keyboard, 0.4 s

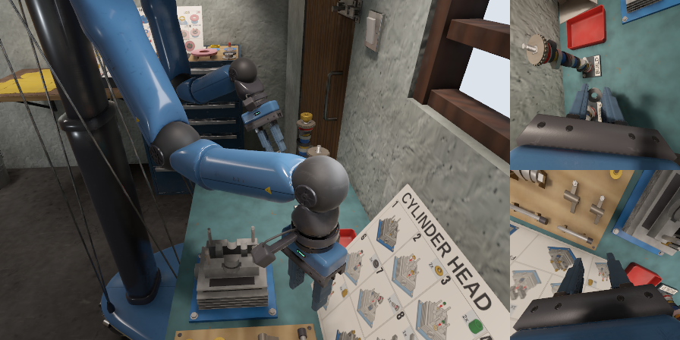R 82 467 344, 0 100 0, -61 0 79, 43. L 50 418 754, 39 83 -41, -85 49 19, 26. Base. Camera 589, -1 54 84, 100 2 0

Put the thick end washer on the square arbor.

L> d60 r62 s48 i9 e1 j15 x26
